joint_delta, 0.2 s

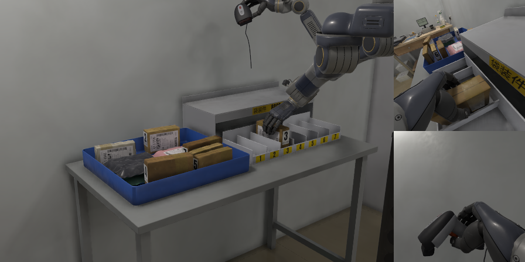R joints 34 67 -27 90 44 -55 23, 666 -214 1374, 71 42 -56, 66 -10 75, 37, tips 15 18 124, 21 70 125, 4 70 125, -12 70 122, -28 67 109. L joints -48 61 -50 26 4 -98 147, 484 -170 892, 34 -10 -94, -33 -95 -2, 54, tips 15 -12 125, 21 -81 125, 4 -81 125, -12 -81 122, -28 -81 110. Torso joints 661. Base. Camera -385 1470 1461, 59 -75 -30, -79 -61 -1

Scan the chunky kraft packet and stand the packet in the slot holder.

R500501500501500499501485t502529493i500484495m501492498r500497499l500500500 L500500500501500499500508t500503500i500496500m500496500r500495500l501496500 B500500500
